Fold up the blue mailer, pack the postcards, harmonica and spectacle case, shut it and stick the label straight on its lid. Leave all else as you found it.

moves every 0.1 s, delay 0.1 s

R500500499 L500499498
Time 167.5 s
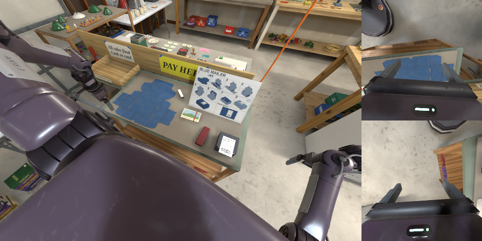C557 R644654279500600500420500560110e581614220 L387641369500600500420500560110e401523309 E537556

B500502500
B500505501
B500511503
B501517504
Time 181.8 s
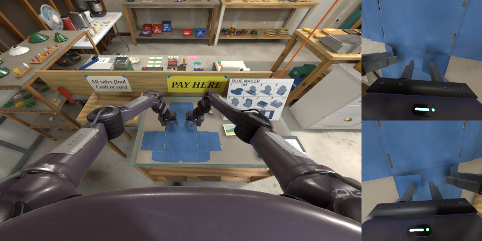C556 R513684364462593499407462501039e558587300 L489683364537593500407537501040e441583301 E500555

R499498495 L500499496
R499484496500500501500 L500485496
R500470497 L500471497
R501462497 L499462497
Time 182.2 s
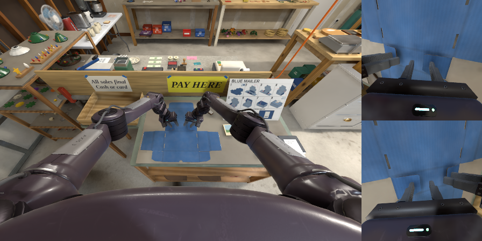C556 R512683365462593500407462500040e559587300 L490683364538593500407538501040e441583301 E500555

R501461494 L499461495
R511474483500500496500 L489473484499500503500e474488499
R523490469500500492500 L476490469499500508500e466492494
R530499461500500490500 L469499461500500510500
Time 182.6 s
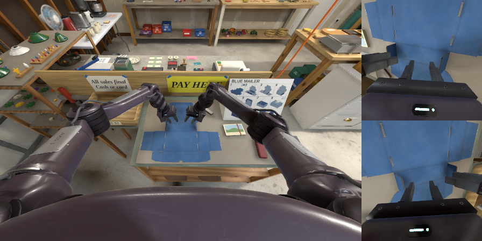C556 R516669360466594500406466500039e578587296 L486668360534594500406534501040e421577300 E500555

R531500459500500490500 L469500460500500510500
R529501460500500490500e530495488 L470501460500500510500
R528503460499500490500e527488492 L471503460500500510500
R526506460499500493500e525493487 L473507460499500508500
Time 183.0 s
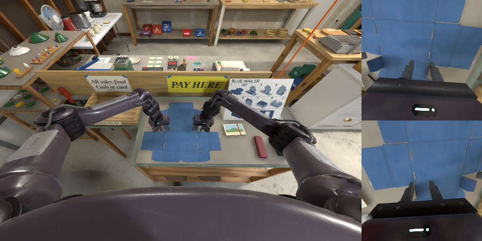C556 R527669345479598501402479501039e590588290 L474669345520598500402520500040e409577295 E500555

R523510459500499496500 L477511460499500504500
R521514458500499498500 L479514459500500502500
R518516459500500498500 L481515458
R516518461 L483517461500501501500
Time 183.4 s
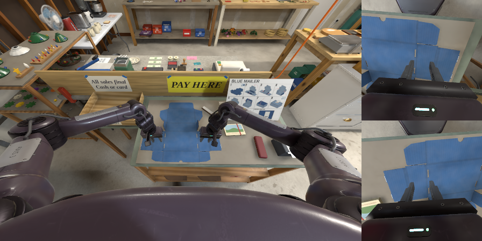C556 R538673327487599501401487500039e603587281 L463674327512599500401512500040e398578287 E500555

R514519466499500499500 L485519466500501502500
R509522478 L491523478
R502525490 L498526490e504508500
R499519497 L501518498
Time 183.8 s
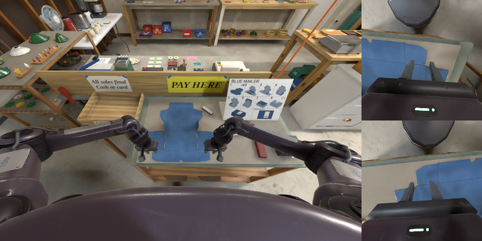C555 R544682314489599500401489500039e609589273 L457682314510599500401510501040e392581280 E500555

L501506500
hold
hold
hold
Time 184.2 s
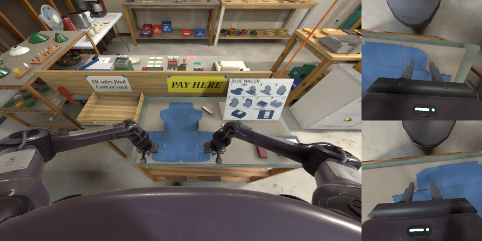C556 R544687313489599499401489500039e608590272 L457687313510599500401510501040e393582280 E500555

hold
hold
hold
L500499500
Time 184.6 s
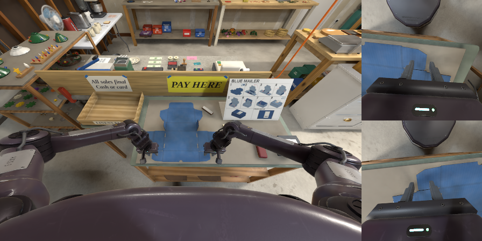C556 R544687313489599500401489500039e608590272 L457687313510599500401510501040e393582280 E500555

R499500501 L501500501
L501500501
hold
hold
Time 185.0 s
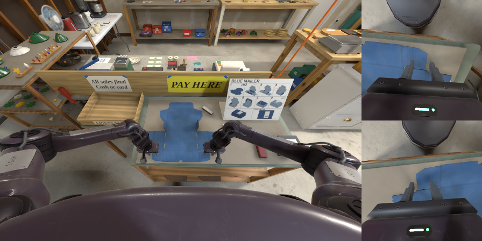C556 R543687313489599500401489500039e608590273 L457687314510599500401510501040e394582280 E500555

R499505499501500499500 L501504499500499500500
R498510499 L502509498
R496507499 L504507498
R494502499 L506502499
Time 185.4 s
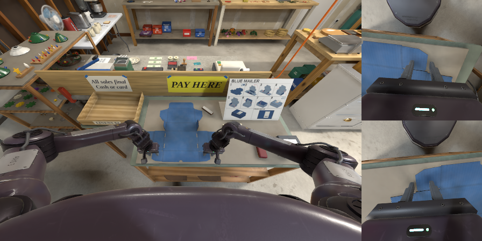C556 R543689313490599500401490500039e607592273 L458689314510599500401510500040e394583281 E500555

R493500499 L507500499500500499500
R492499499 L508499499
R494492500 L507492499
R493484500 L508484499
